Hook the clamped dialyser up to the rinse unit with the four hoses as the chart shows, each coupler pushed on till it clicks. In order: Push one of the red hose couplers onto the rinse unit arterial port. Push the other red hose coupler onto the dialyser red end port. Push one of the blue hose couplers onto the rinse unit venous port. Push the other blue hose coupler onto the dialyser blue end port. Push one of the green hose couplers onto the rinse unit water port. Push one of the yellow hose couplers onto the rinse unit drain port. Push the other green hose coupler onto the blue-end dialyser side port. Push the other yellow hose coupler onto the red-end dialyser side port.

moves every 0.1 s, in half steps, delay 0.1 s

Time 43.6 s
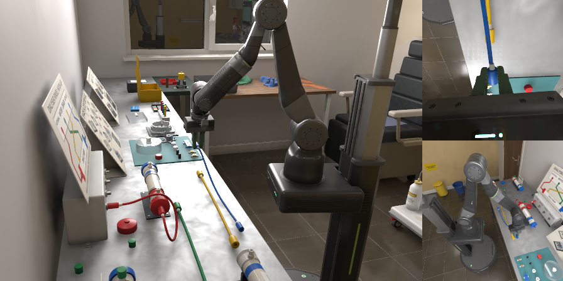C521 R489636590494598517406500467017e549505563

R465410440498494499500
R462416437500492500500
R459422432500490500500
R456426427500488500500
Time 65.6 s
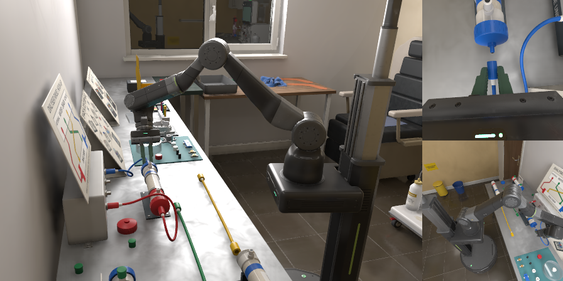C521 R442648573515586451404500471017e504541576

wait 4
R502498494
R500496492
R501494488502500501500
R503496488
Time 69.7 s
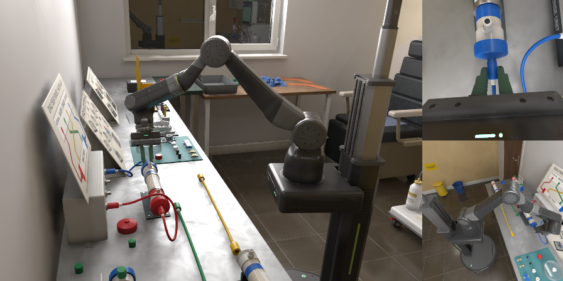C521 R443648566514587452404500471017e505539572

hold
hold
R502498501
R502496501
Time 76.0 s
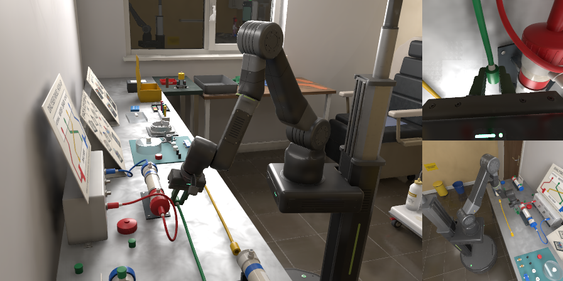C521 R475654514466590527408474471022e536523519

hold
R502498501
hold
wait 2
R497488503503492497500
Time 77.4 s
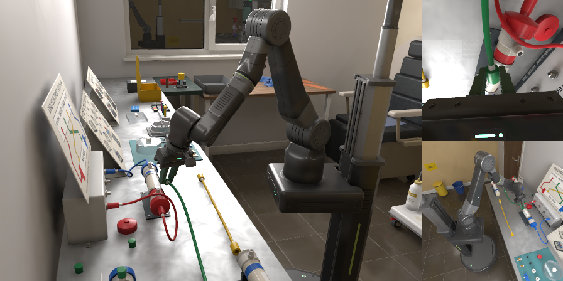C521 R466635515471594519425490434022e542515528

R470462504503450490500
R470462502502448492500
R468464501500448494500
R466464501499446496500
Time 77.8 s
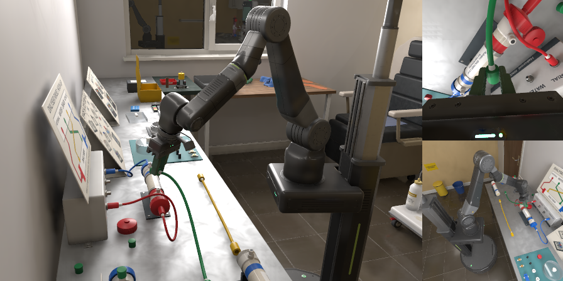C521 R459628515472595510454496411022e542513533

R466464503501446498500
R466466501499444502500
R466470501499444504500
R467478499500442506500
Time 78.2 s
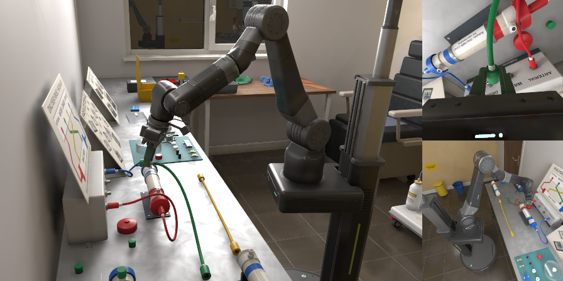C521 R451621515471596498492495400022e542512537

R468486497502444509500
R466498495502456509500
R465512492502470507500
R466538488503486505500
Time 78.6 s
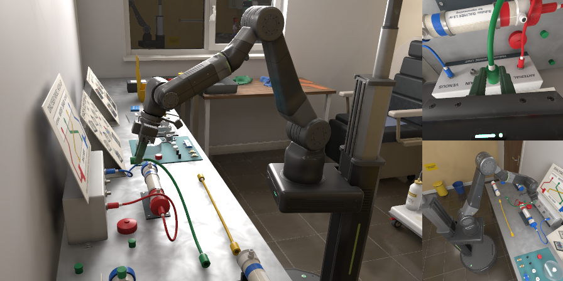C521 R443619514468594488528497404022e539513539

R468562487501500502500
R473572486501506502500
R477570485501506502500
R482560489501504502500
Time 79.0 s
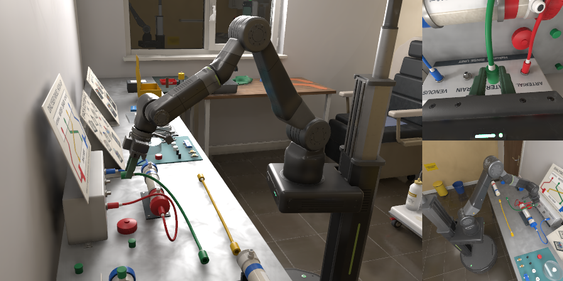C521 R436632511467594489529499404022e529520535

R483548493
R487538496
R488530497
R494516498
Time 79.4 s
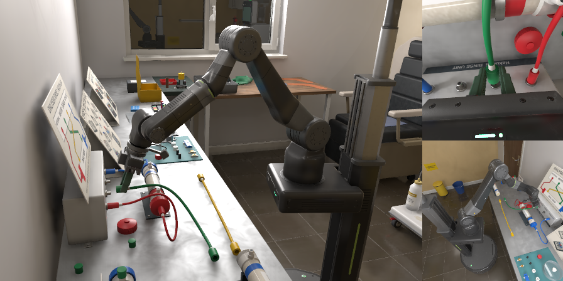C521 R433643509466594490528500404022e522527531

hold
hold
hold
hold
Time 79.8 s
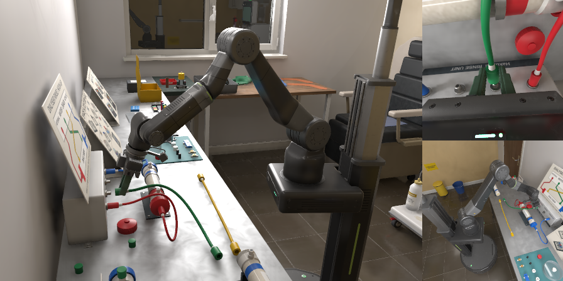C521 R432644509466594490528500404022e521529530

hold
hold
hold
hold
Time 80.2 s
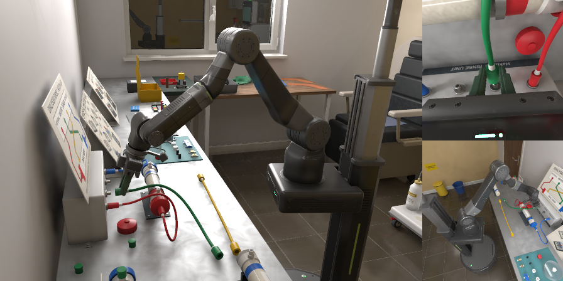C521 R432644509466594490528500404022e521529530

hold
hold
R498498499
R495498495502500499500
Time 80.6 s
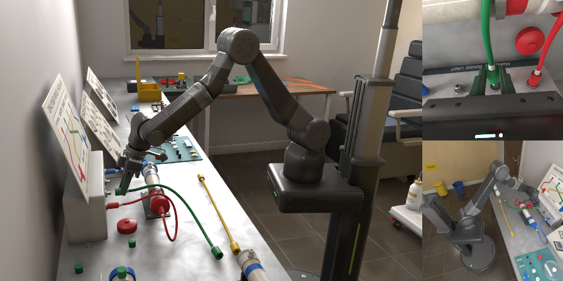C521 R432644509466594490528500404022e521529530

R493498494
R493498496
R490498499
R490498499
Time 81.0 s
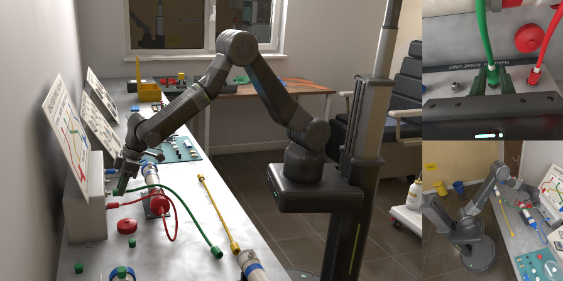C521 R430644507467594491528501404022e520530529

R490498499
R490498497
R488498497
R487498496
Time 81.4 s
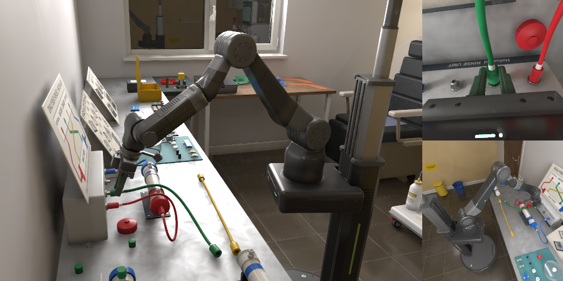C521 R428644507467594491527501404022e519532529

R483498495497498503500
R483498495
R479498494498500506500
R477498493
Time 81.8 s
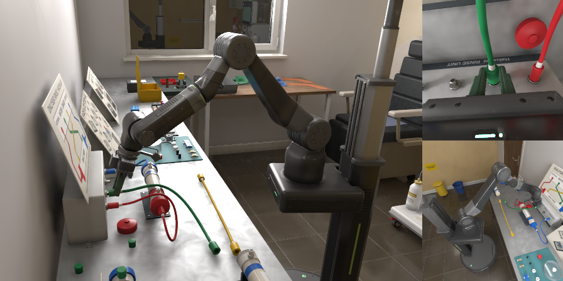C521 R428644507468594491528500404022e518533529

R474498490
R470498489
R468498489497500510500
R471498492
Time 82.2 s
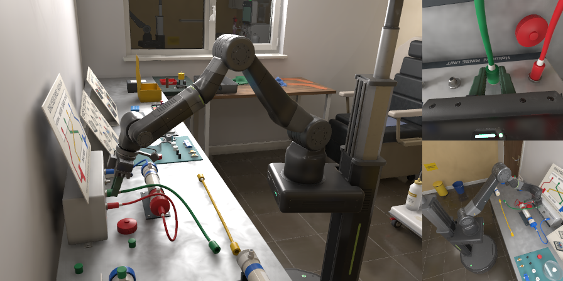C521 R426644507469595492528501404022e517534528

R467498491
R463498490
R496504499500500500500
hold
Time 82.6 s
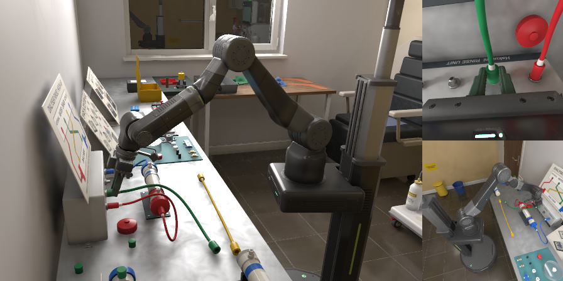C521 R426644507469595492528501404022e516535528

hold
hold
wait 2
R496504499
R500504500
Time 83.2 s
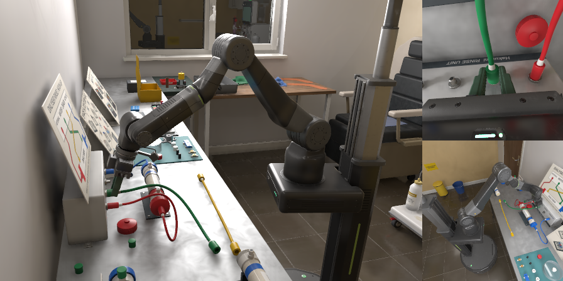C521 R426644507469595492528501404022e517534528

R502504501
R506504502
hold
hold
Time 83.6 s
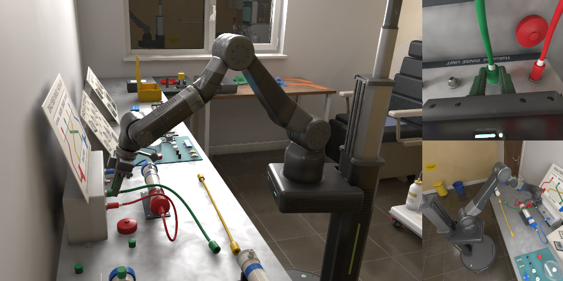C521 R426644507468595492528501404022e517533528

R504504501
R502504501500500500516
hold
hold
hold
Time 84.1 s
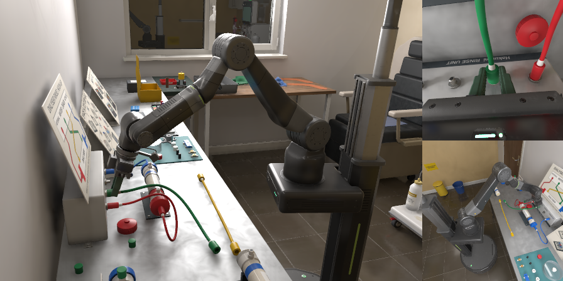C521 R426644507468594492528501404022e517533528

hold
hold
R503494503
R507484504
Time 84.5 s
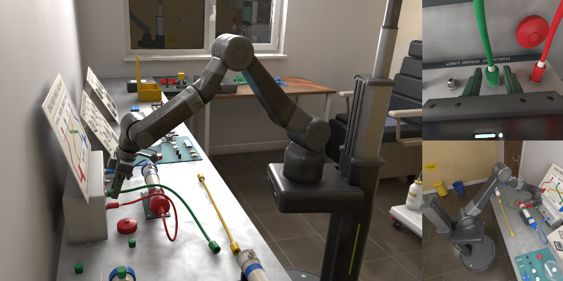C521 R426645507468595492528501404038e517533528

R515470506500500500506
R528456512500502500500
R542450522499508498500
R554464538499526496500
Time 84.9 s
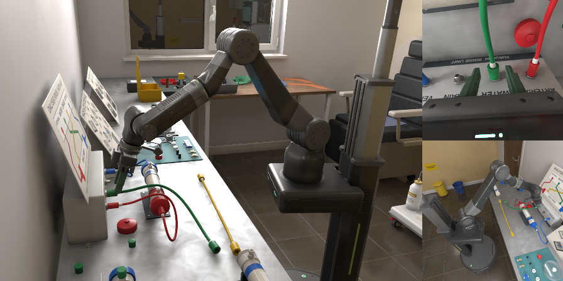C521 R430638508468595492527501404044e521529530

R564482553500542492500
R574496563500552492500
R578502568500556492500
R582504571502556494500
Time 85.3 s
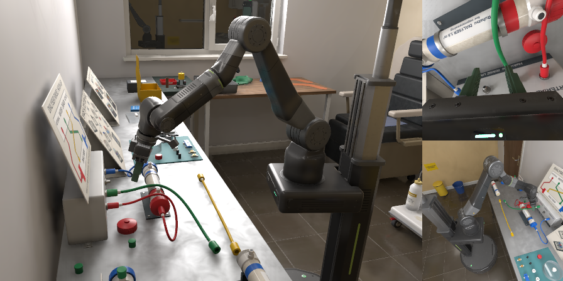C521 R444635520472596501495500400044e529521534

R581504573502556494500
R583504573501558496500
R583502573502558499500
R584502572504558499500
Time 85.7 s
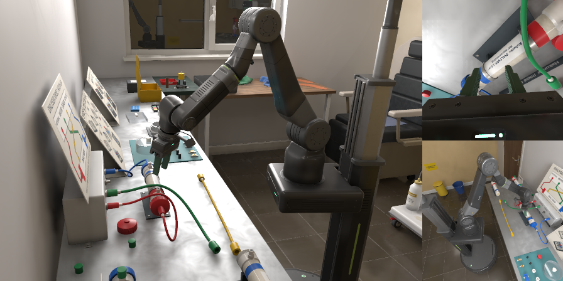C521 R462636535478597512455501411044e537514539

R584504572504558501500
R585504574505556504500
R587504575505556504500
R585504574507558506500
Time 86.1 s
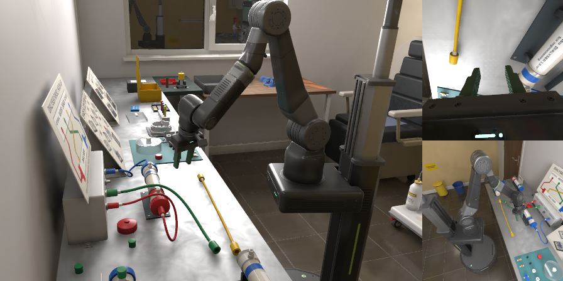C521 R479637550484596523423502437044e544509544

R580510570507554506500
R564526560505542505500
R543540547503530505500
R520544531
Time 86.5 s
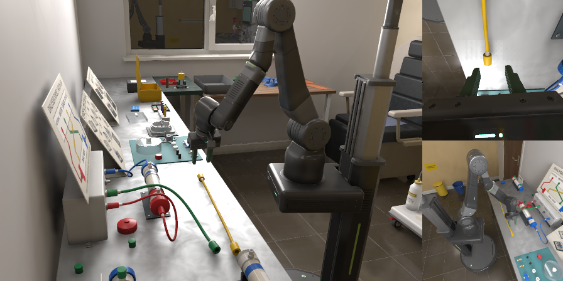C521 R494641564490594531405500468044e548507548

R508536515502504501500
R501520504
hold
hold
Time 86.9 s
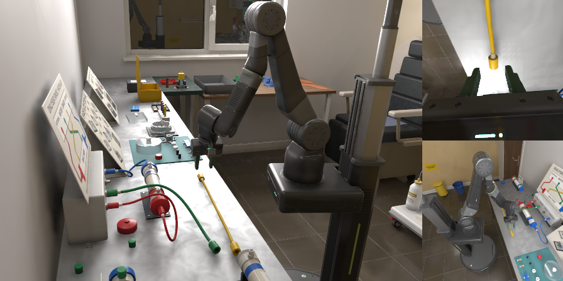C521 R496647567490594533404500471044e542510548

hold
R500512506500502500500
R499526512
R495540517498504499500
R493546519
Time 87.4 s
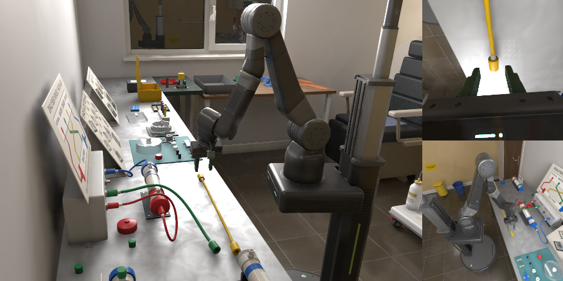C521 R495651569491594533404500473044e538512548

R495546517500504500500
R498540514500502500500
R499532512
R499524510
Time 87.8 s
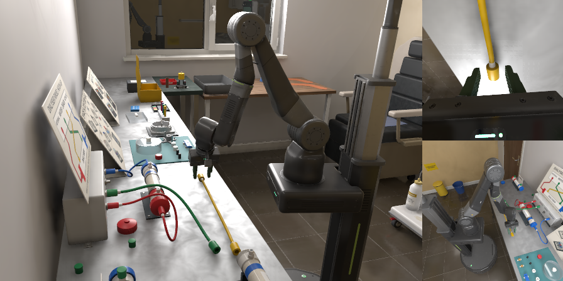C521 R494660572492594532403500475044e528518549

R500512506
R499504502
hold
R502498499500500500460
R502498501500500500460
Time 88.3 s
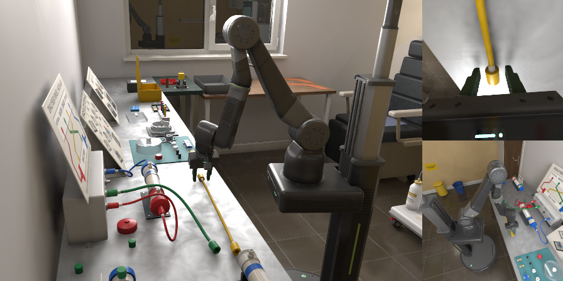C521 R494663573492594532403500475044e524521550

R502498501499500502460
hold
R502498501500500500500
R502500501500500500477
R502498501
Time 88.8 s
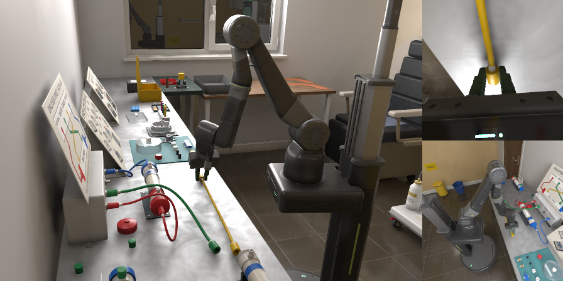C521 R494663573491594532403500475023e524521550

R502488499
R504476495
R504462493
R504456493
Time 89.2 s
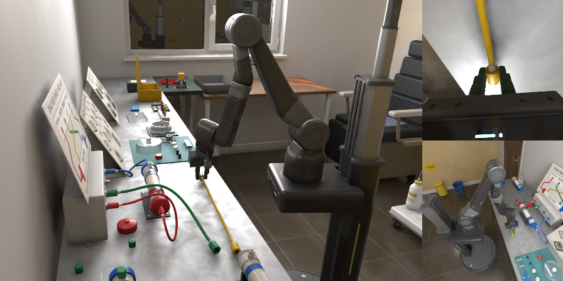C521 R494661573491594532403500474023e527519550

R504464493
R504478495
R501490498
hold
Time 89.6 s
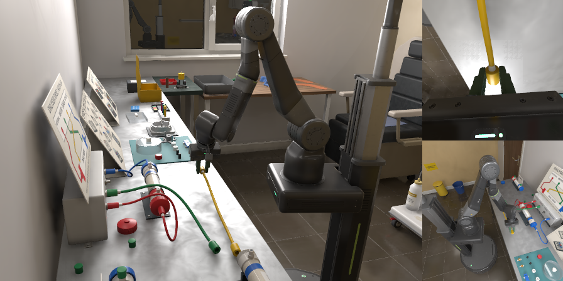C521 R494653571491594532403500475023e534514549

hold
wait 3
R504500501
hold
hold
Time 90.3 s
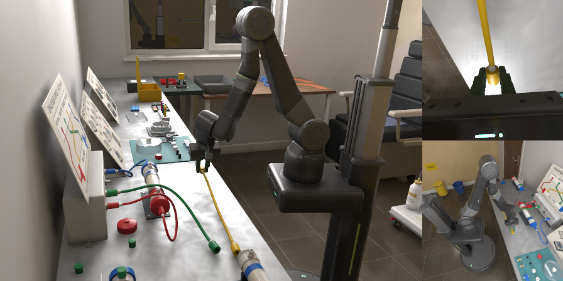C521 R494653571491594532403500475023e534514549

hold
R491488493501494498500
R480474484501484498500
R465458471501472498500
R450444463502464499500
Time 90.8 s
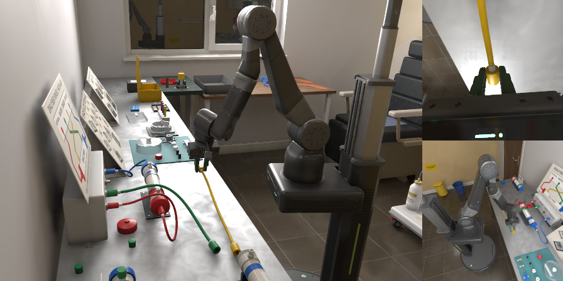C521 R492651570491594532405501469023e536513548

R438438455503456497500
R431438449501448496500
R431444449502444494500
R433448450502442494500
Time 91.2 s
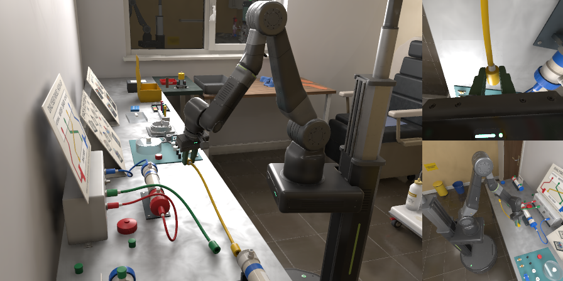C521 R480639560483594529419503441023e543509547

R433454450500442494500
R433458450499442496500
R433460452501442498500
R435460452502442501500
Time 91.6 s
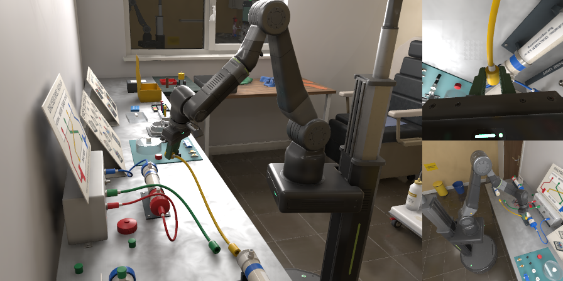C521 R467630551477595522446506416023e544509546

R435460450504442501500
R437462451504442501500
R440472456503442503500
R443482459505444505500
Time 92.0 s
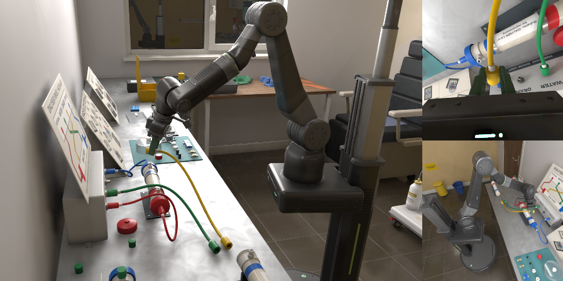C521 R451621539470595511492509401023e542511544

R447502466507454506500
R452522472509468505500
R457546482511482505500
R464562488513492506500
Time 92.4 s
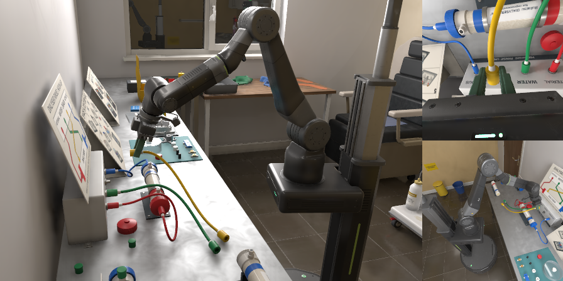C521 R439621531464593504524514404023e535515541

R469572493513496506500
R473570494512498503500
R478560498508500502500
R482548497505500504500
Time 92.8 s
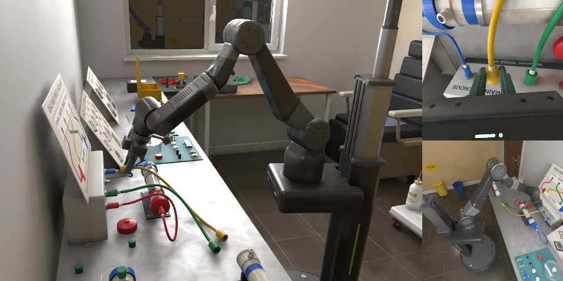C521 R431636529462592511528523407023e524524535

R486538498
R488528497
R494516500
hold
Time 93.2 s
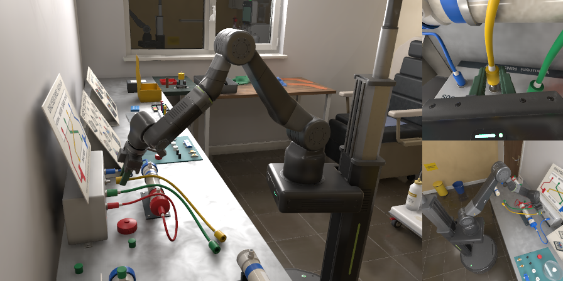C521 R428644528460591514528526408023e518530533

hold
hold
hold
hold
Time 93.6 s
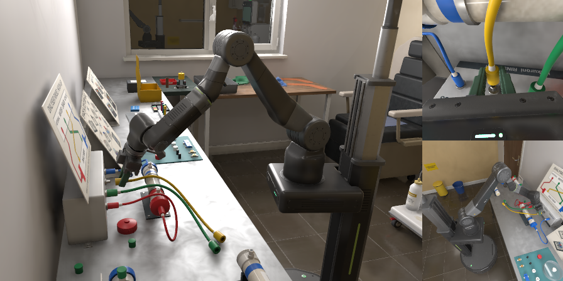C521 R427645528460591514528526407023e518531533

hold
hold
hold
hold
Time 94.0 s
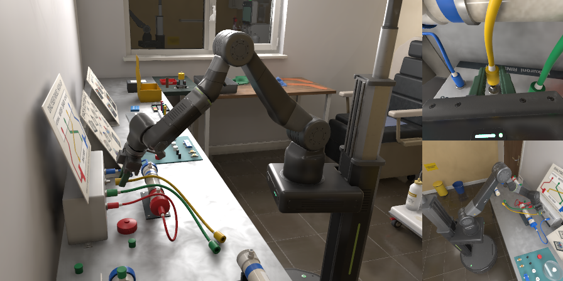C521 R427645528460591514528526407023e518531533

hold
hold
hold
hold
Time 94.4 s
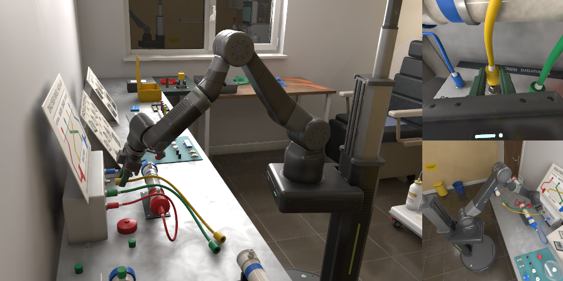C521 R427645528460591514528526407023e518531533

R500498500
R498496499501498498500
R494494500
R492494500
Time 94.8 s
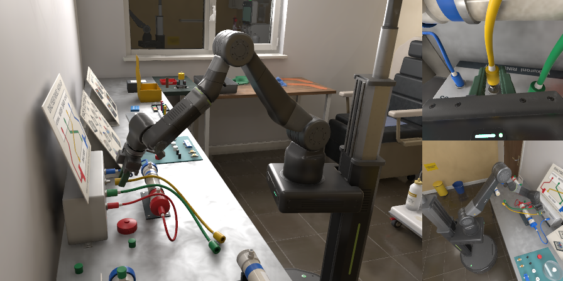C521 R427645528461591514528526408023e517531533

R492496500
R490498497
R490498497
R490498497
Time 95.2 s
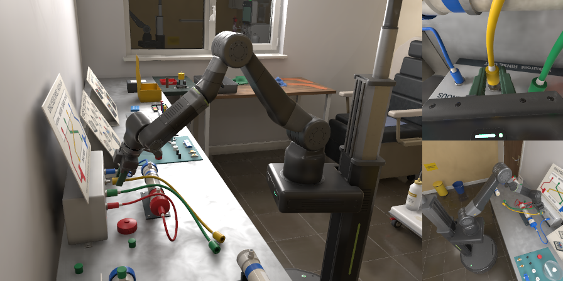C521 R424645527461591514529526408023e516532532

R490498499
R490498499
R490498497
R487498496499498502500
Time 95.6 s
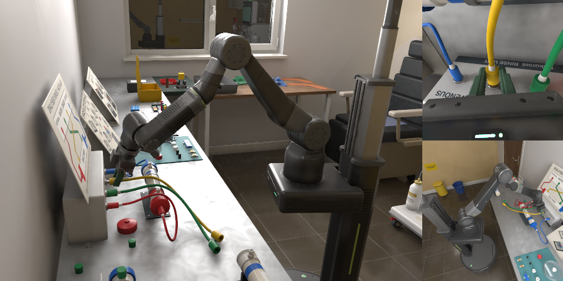C521 R422645527461591514529526408023e515533532

R483498495
R483498495
R479498494
R477498492498498506500
